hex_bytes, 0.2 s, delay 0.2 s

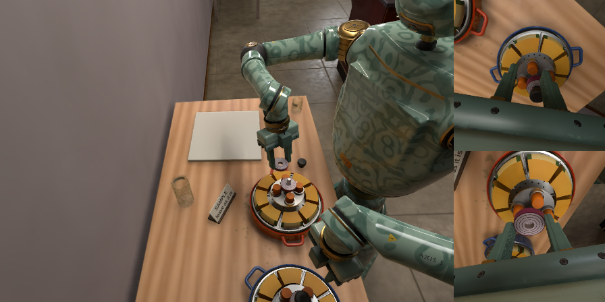R 116 653 531, 11 97 -22, 89 0 45, 45. L 172 640 213, 0 100 0, 32 0 -95, 36. Base. Camera 867, -5 75 67, 100 7 0

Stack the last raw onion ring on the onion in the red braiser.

7CD7FF89E7FA7FA7C09A3800800800800800800AD1800800800
